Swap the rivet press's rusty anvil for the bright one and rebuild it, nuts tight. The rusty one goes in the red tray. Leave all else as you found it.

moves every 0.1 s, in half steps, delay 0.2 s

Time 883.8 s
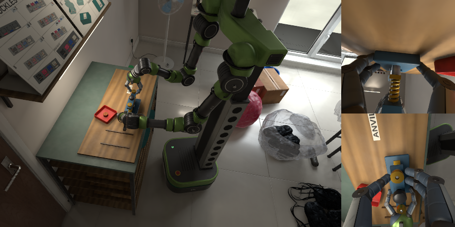C549 R467762520500600500599500487032t500474646i512524646m488523647e555746547 L462788486511569572401502513080t500547645i512447646m488453646e559743444

R536500497t500470498i500527500m500527500 L502504500
R528500496t500480500i500523500m500524500 L502506500
R520500498t500492501i500514499
R512500498t500499501
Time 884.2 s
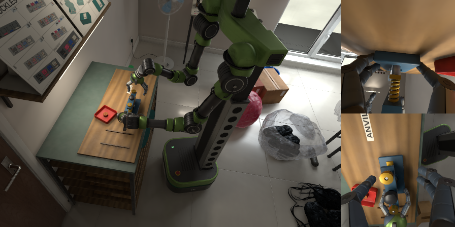C549 R473762519500600500599500487098t500439644i512554647m488553647e560747548 L462789486511569572401502513080t500547645i512447646m488453646e559743444

hold
hold
hold
R515500511
R529500521
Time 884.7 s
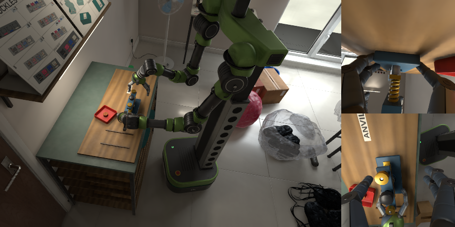C549 R475762519500600500599500487112t500435645i512564646m488563647e561747549 L462789486511568572401502513080t500547644i512447646m488453646e559743444

R545500528
R554500524
R558500504
R558500482
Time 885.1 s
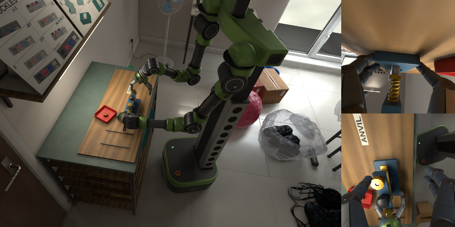C549 R479763522500600500599500487114t500433645i512564646m488563647e565747551 L462789486512568572401503514080t500547644i512447646m488453646e559743444

R538500457t500505502
R514500440t500505502
R481500439
R458502454
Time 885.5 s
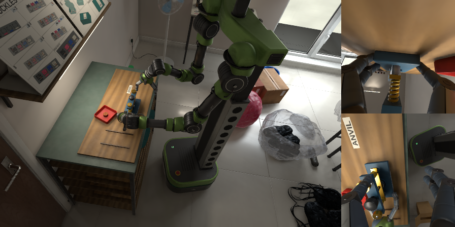C549 R488762520500600501599500485110t500436646i512564646m488563647e572747554 L462789486511569572401502514080t500547644i512447646m488453646e559743444

R446500487
R446500517t500494498
R464500544t500493498
R486500560t500490497
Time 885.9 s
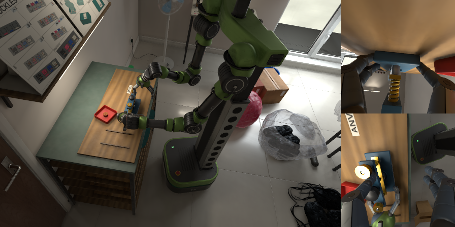C549 R482763513501600500599499488104t500443647i512564646m488563647e565747550 L462789486511568572401503513080t500547644i512447646m488453646e559743444

R517500564t500493498
R545500548
R558500514t500503501
R558500484t500505502
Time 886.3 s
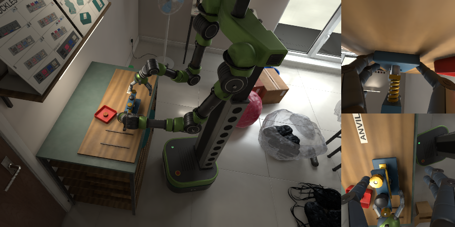C549 R479763521500600500599500488117t500429644i512564646m488563647e565747551 L461789486512568572401503514080t500546644i512446646m488453646e559743444

R538500457t500507502
R514500442t500507502
R483500438t500506502
R457502452
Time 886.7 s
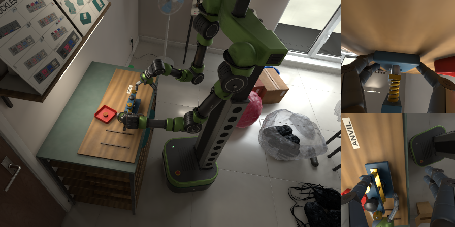C549 R488763521500600501599500485113t500434645i512564646m488563647e572747554 L462789486512569572401502514080t500547644i512447646m488453646e559743444

R446500485
R446500515t500494499
R464500544t500493498
R486500562t500491498
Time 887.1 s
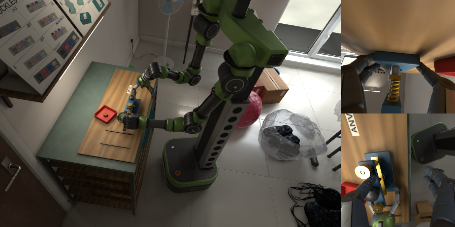C549 R482763513501600500599499487104t500443647i512564646m488563647e565747550 L461789486511568572401503513080t500547644i512447646m488453646e559743444

R517500564t500493498
R545500548
R558500514t500503500
R558500484t500505501
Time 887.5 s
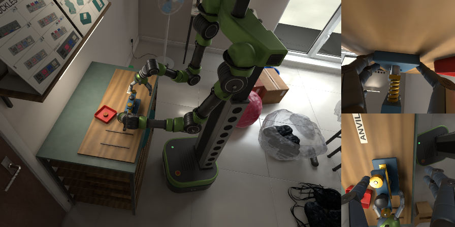C549 R479763521500600500599500488117t500430644i512564646m488563647e565747551 L461789486512568572401503513080t500546644i512446646m488453646e559743444

R538500457t500507502
R514500442t500507502
R483500438t500506502
R457502452
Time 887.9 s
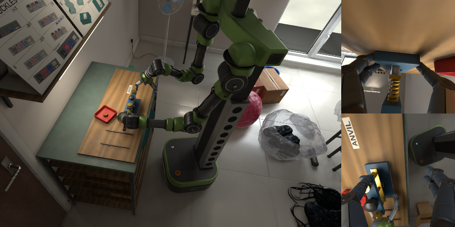C549 R487763521500600501599500485112t500434645i512564646m488563647e572747554 L462789486512569572401502514080t500547644i512447646m488453646e559743444

R446500485
R446500515t500494499
R464500544t500492498
R486500562t500490498
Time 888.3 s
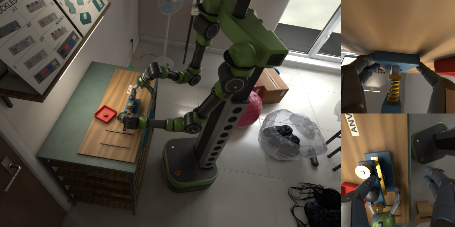C549 R481763513501600500599499487104t500443647i512564646m488563647e565747550 L461789486511568572401503513080t500546644i512447646m488453646e559743444

R519500563t500493498
R545500548 Lt500458490i500539493
R558500514t500503501
R556500484t500505502
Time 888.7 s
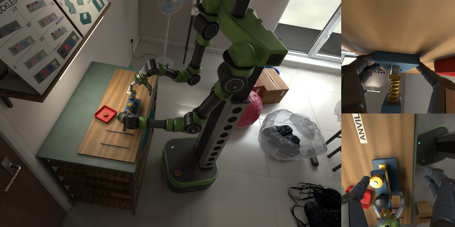C549 R479763521500600500599500488117t500429644i512564646m488563647e566747551 L461789486512568572401503513080t500546644i512446646m488453646e559743444

R540500457t500507502
R518500441t500508502
R498500433t500507502
R482502444
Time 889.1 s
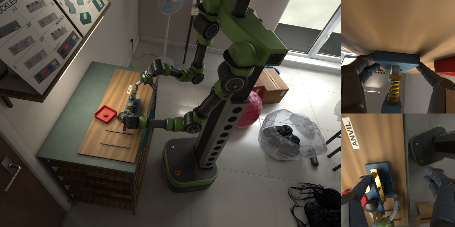C549 R488763521500600501599500485113t500434645i512564646m488563647e572747554 L462789486511569572401502513080t500546644i512447646m488453646e559743444

R461500469t500499500
R444500495
R438498527t500498499
R445498550
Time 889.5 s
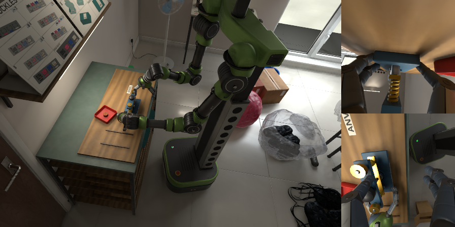C549 R484764512500600501599500487110t500437646i512564646m488563647e567747551 L461789486511568572401503513080t500546644i512446646m488453646e559743444

R467498546
R486498530t500499500
hold
hold
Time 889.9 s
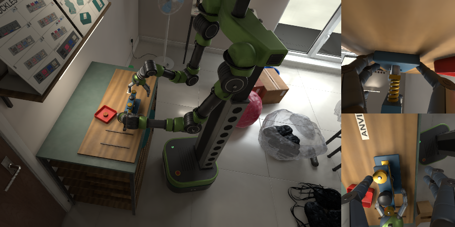C549 R475764518501600500599499487111t500436645i512564646m488563647e562747549 L461789486511568572401503513080t500546644i512446646m488453646e559743444

hold
R514500507t500501500
R528500517
R544500524
R556500523
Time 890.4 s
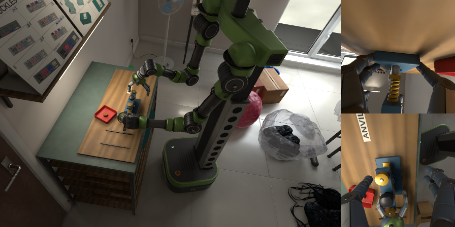C549 R475764519500600500599500487112t500435645i512564646m488563647e562747550 L461789486511568572401503513080t500546644i512446646m488453646e559743444

R558500504
R558500482
R540498457t500505502
R518498441t500505502
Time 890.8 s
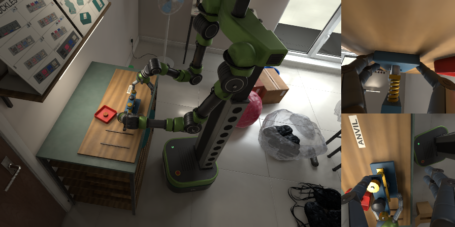C549 R483764523500600500599500487115t500431644i512564646m488563647e570747553 L461789486512568572401503513080t500546644i512446646m488453646e559743444

R499500445
R488502462
R484500473t500499499
R481500475t500498499
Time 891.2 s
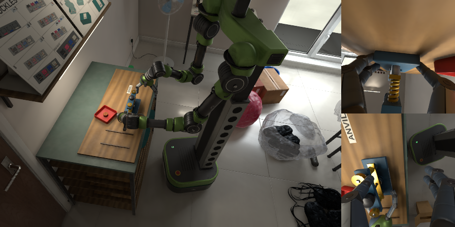C549 R487764516500600501599500486110t500437646i512564646m488563647e570747553 L462789486511568572401503513080t500546644i512446646m488453646e559743444

R464500485
R447498503
R445498530t500499500
R453498551
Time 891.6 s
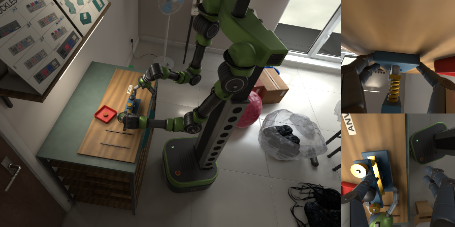C549 R484764512500600500599500487110t500436646i512564646m488563647e566747550 L462789486511568572401503513080t500546644i512446646m488453646e559743444

R472498545
R487500527
hold
hold
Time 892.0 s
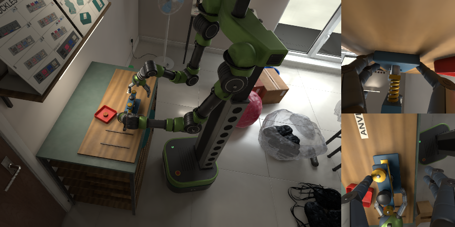C549 R475764518501600500599499487111t500435646i512564646m488563647e562747549 L461789486511568572401503513080t500546644i512446646m488453646e559743444

hold
R486498503500496500500t500504500i500495501m500497500
R470498504500492500500t500512500i500487501m500489500
R458498505500490500500t500512500i500487500m500489500
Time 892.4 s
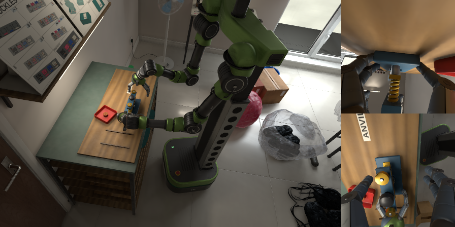C549 R475764519501600500599500488111t500435646i512564646m488563647e562747549 L461789486511568572401503513080t500546644i512446646m488453646e559743444

R458500505500488500500t500511500i500489500m500489500
R468500503500488500500t500511500i500489500m500489500
R480500502498488502500t500512500i500488500m500489500
R492498502498488502500t500512500i500488500m500489500
